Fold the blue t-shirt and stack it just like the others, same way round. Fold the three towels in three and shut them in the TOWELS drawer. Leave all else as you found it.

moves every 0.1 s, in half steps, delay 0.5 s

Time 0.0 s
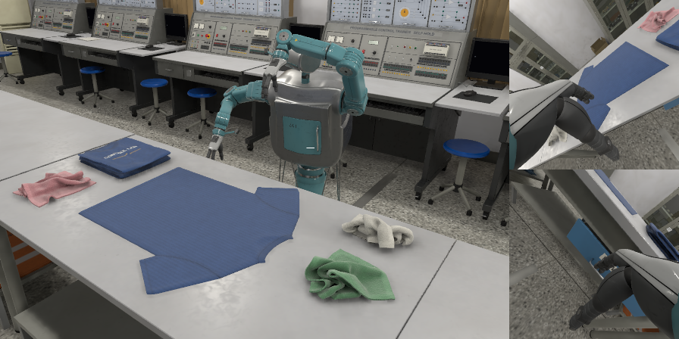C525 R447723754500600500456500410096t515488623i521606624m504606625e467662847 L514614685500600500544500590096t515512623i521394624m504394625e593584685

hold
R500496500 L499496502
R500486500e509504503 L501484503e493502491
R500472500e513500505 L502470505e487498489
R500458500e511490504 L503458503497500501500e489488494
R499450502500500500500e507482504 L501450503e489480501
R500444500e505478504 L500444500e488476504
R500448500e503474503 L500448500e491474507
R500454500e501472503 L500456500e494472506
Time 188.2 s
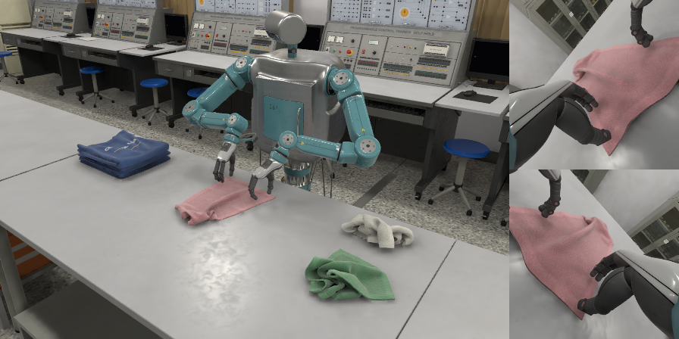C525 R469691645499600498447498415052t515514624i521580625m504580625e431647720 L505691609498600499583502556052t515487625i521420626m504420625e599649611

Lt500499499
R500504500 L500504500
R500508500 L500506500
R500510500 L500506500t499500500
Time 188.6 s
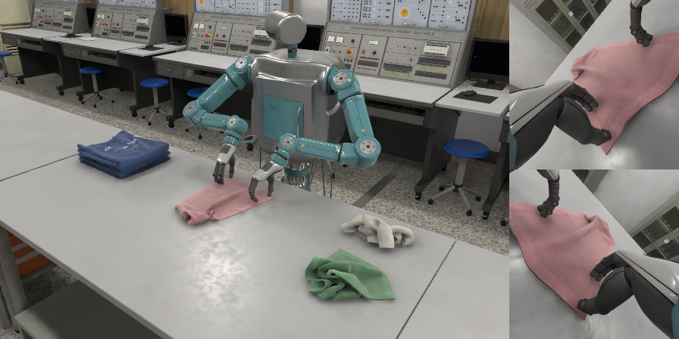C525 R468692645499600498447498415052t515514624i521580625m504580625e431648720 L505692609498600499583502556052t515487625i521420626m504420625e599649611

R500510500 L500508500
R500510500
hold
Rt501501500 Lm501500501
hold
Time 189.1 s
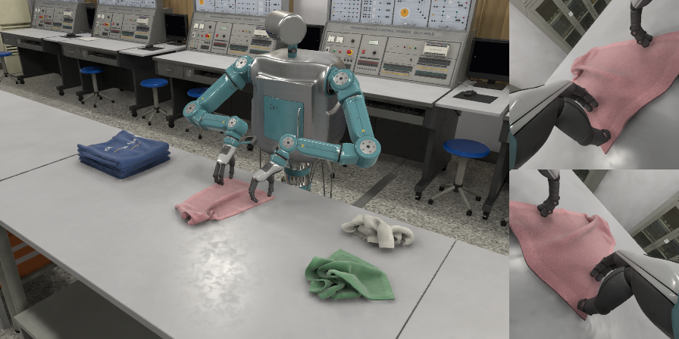C525 R469693645499600498447497415052t515513624i521580625m504580625e431648721 L505693609498600499583502556051t515486624i521420626m504420625e599649611

Lt500499501i500500499
Ri500499500
Rt501503500i500497500m500497500 Lt500497501i500503500m500503500
Rt501505500i500495500m500495500 Lt500495500i500505500m500505500
Ri500495500 L501510498m500505500
Ri500495500m500495500 Li500505500m500505500
Rt500505500i500495500m500495500 L501508498t500495500i500504501m500505500
Ri500495500m500495500 Lt500495500i500504500m499505500
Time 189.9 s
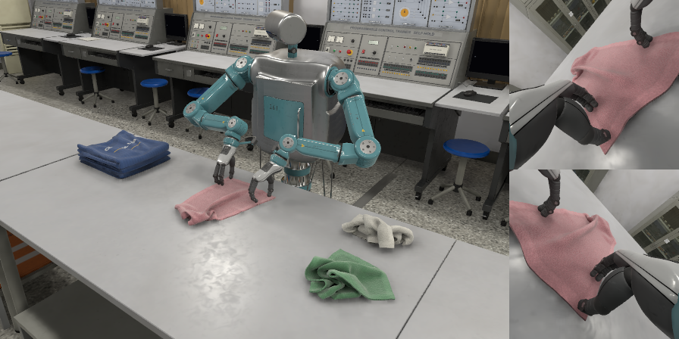C525 R469693645499600498447498415050t515513624i521579625m504579625e431648720 L505693609498600499583502556049t515486625i521421625m505421626e599649611

R497508501i500494500m500495500 Lt500495500i500505500m499505500
Rt501505500i500494500m500495500 Lt500494500i500506500m500505500
Ri500494500m500496500 Li500505500m500505500
Rt500505500i500494500m500496500 Lt500494500i500506500m500505500
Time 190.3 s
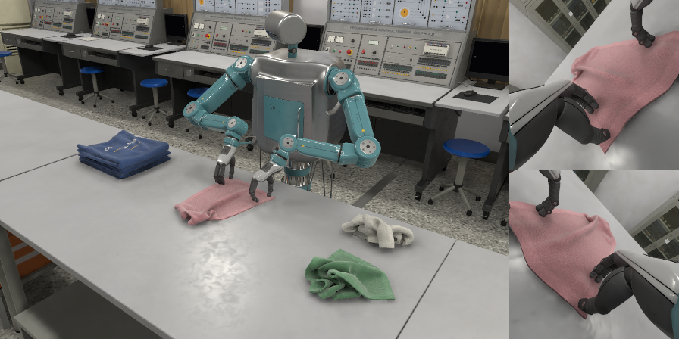C525 R469693645499600498447498415042t515516624i521573626m504573625e431648720 L505693609498600499583502556041t515484625i521427626m505427625e598649611

Rt500505500i500494499m500496500 Lt501494500i500506500m500505500
Rt500505500i500494499m500496500 Lt501493500i500506500m500505500
R498510499t500505500i500494500m500496500 Lt501493500i500506500m500505500
Rt500506500m500496500 Lt500492500i500506500m500505500
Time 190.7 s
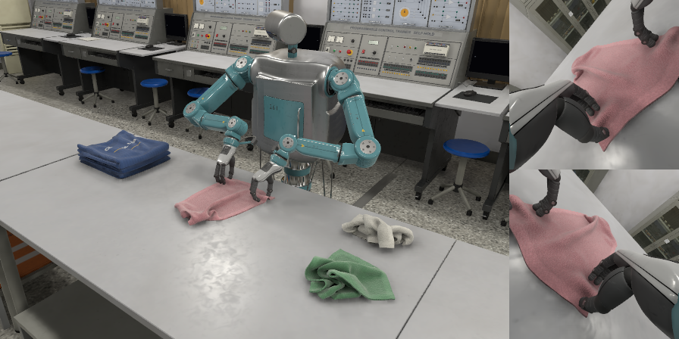C525 R469693645499600498447498415033t515519624i521567626m504567625e431648721 L505693609498600499583502556032t514480625i521433626m504433625e598649611

Ri500496500m500496500 Lt500492500i500506500m500505500
Rt501506500i500494500m500496501 L500510500t500493499i500507499m500505500
R499508502t501506500i500494500m500496501 Lt500492499i500507499m500505500
Rt501506500i500494500m500496501 Lt501492499i500507499m500505500
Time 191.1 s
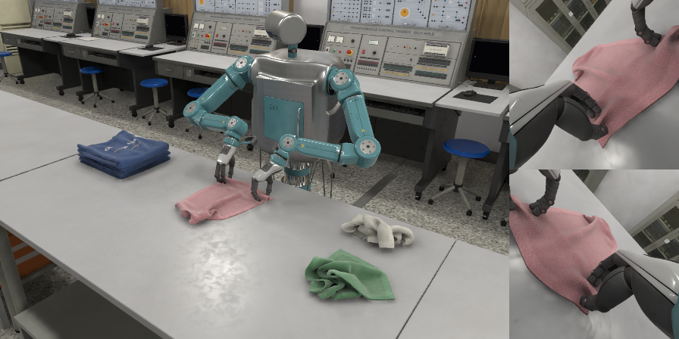C525 R469693645499600498447498415025t515521624i521560626m504562625e431648721 L505693609498600499583502556020t515475625i521440626m504439625e599649611

Rt500507500i500493499m500495500 Lt501498500m500506500
Rt500506500i500493499m500495500 Li500506499m500506499
R498510499t500507500m500495500 Lt501491498i499505498m500504498
Rt500502500m500494500 L504510501t502477493i498513495m501507496
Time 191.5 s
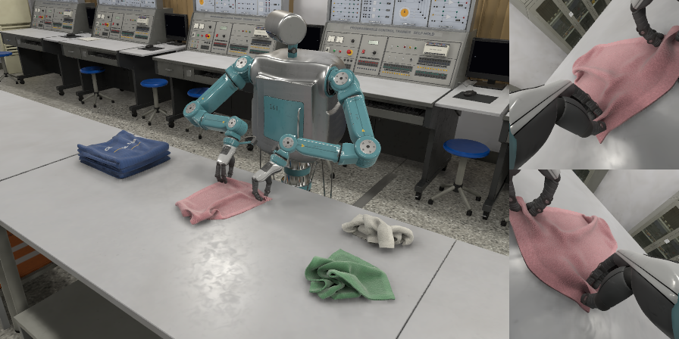C525 R469693645499600498447498415014t515527625i521555626m504557625e431648721 L505693609498600499583503556008t515469625i521446626m504444626e598649611

R499510502502500501500t500503499i500497499m500494499 Lt503465486i497520490m501511494
Rt501513497i499494498m500496498 Lt504463482i498523487m501512493
Rt502527492i498486494m500493496 Lt504464482i498524487
Rt504538484i497479489m501489493 Lt504464482m501511494
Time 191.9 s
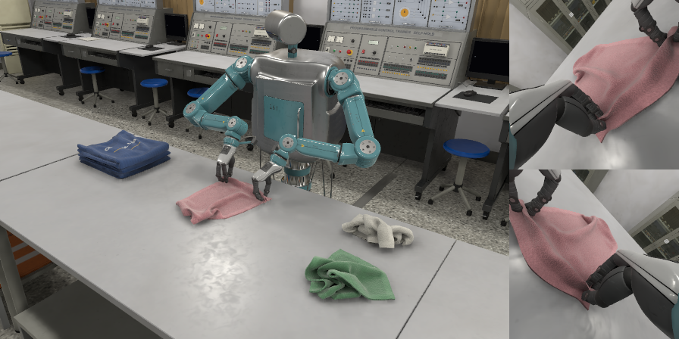C525 R469693645499600498447497415007t515529625i521549625m504554626e431648721 L504693609498600498583503556006t515469625i521449626m504447626e598649611

Rt504540482i497477487m501488493 Li497524488
hold
R498508499
Lt504464482i497525487
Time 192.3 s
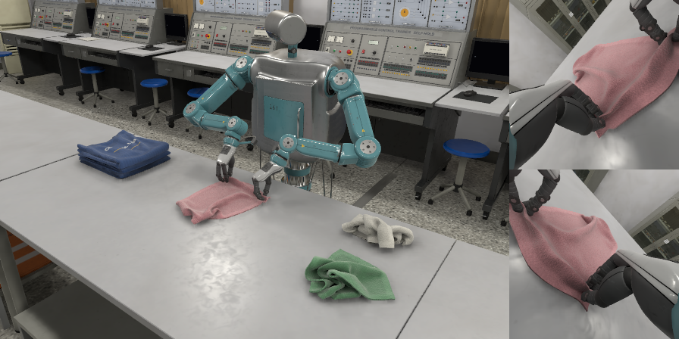C525 R469693645499600498447498415004t516531625i521547625m504552626e431648720 L505693609498600499583503556000t516464624i521449626m503449624e599650612

Lm503511495
hold
Lt504463482
Li497525487
Lm503511494
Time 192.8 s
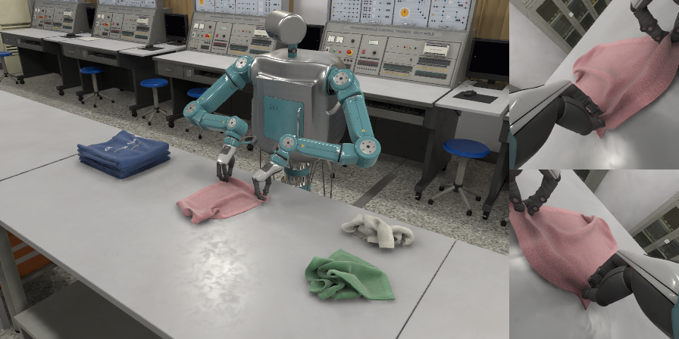C525 R469693645499600498447498415001t516532625i521548625m505549624e431648720 L505693609498600499583503556000t516465625i521450626m502451625e599650612

R498504499 L501506498
R496500499499498502500 L501502498500498500500
R495494496 L501498498
R496490494497498501500 L498492499500498500500
R496484492 L499484497497496501500
R494478492497498501500 L497478497
R493470491 L498472495499496502500
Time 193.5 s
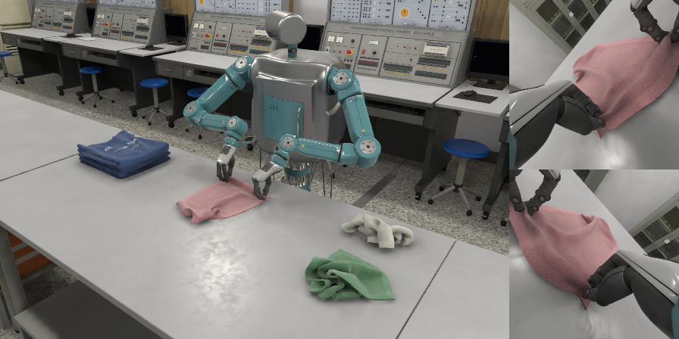C525 R468693645499600498447498415001t516532625i521548625m505548624e431648720 L505693609498600499583503556000t516465625i522450626m508450625e599650611

R491466489497498501500 L496466494499496502500
R490460486497496501500 L494460492497496501500
R487452483497494501500 L493454491497496501500
R481440476497494501500e482466483 L489440488497494503500
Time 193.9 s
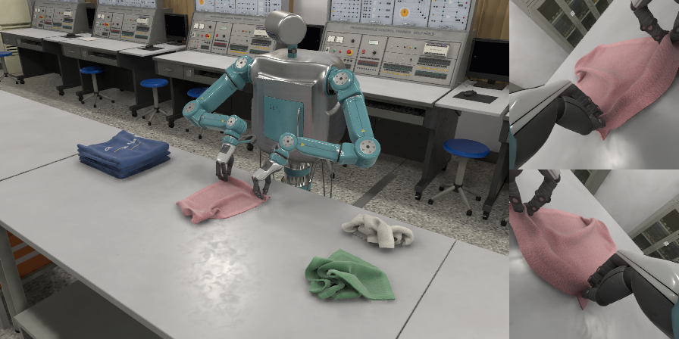C525 R467690644498600497449496414001t516532625i521548625m505548624e430647720 L504690608497600498581504558000t516465625i522450626m508450625e598649611

R476426471495494502500e479458480 L486426485497494503500
R476412471495492502500e482454479 L486412485497494503500
R479404474495492502500e484454480 L489402488496494505500
R485396482495492502500e484450478 L494396494496494505500
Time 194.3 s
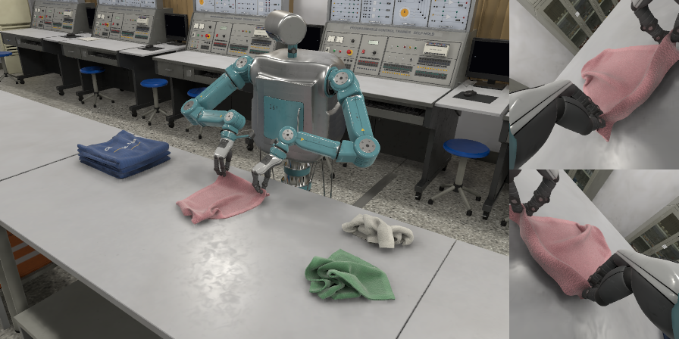C525 R465681641497600495451494413001t516533625i521548625m505548624e428643718 L503681607496600496579506560000t516465625i522450626m508450625e596647609

R491390489494494504500e485448476 L496392499496496505500
R494390494494494504500e487448476 L497392501496496505500
R497392497493494502500e490448480 L497392501496496505500
R499400502495494502500e492450480 L501400504497496503500e462444476
